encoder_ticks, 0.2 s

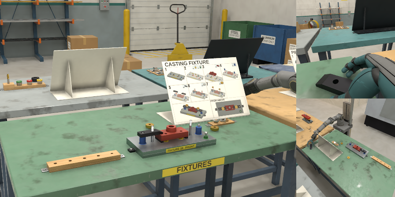R joints -8 77 -21 38 81 17 -6, 793 78 15, 42 62 -66, 84 -54 4, 50, tips 12 8 104, 20 71 105, 6 71 105. Torso joints 524. Base. Camera -791 1320 578, 86 -43 -28, -44 -90 2
1954,2922,1811,2478,2966,2242,1979,50,12,8,104,20,71,105,6,71,105,524,0,0,2048

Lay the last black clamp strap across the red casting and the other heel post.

1953,2929,1806,2469,2962,2242,1990,50,12,8,104,20,71,105,6,71,105,524,0,0,2048
